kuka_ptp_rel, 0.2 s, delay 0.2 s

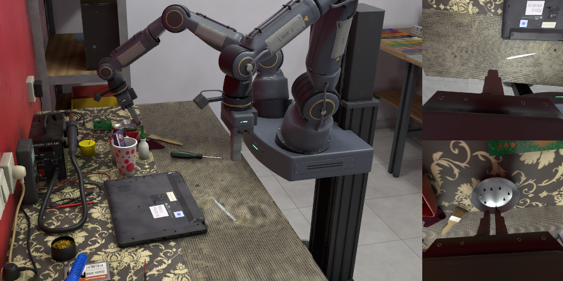R joints 15 61 -12 58 -17 79 -12, 501 -391 40, -42 0 -91, 0 -100 0, 10. L joints -3 3 -26 111 -20 59 -14, 340 383 233, 0 1 -100, 0 -100 -1, 0. Torso joints 499. Base. Camera 653 1405 747, -22 -89 -41, -97 24 1

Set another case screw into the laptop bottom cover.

R: PTP_REL {A1 0.22, A2 0.42, A3 -0.01, A4 -0.07, A5 -0.02, A6 -0.40, A7 -0.04}
R: GRIP(9.8)
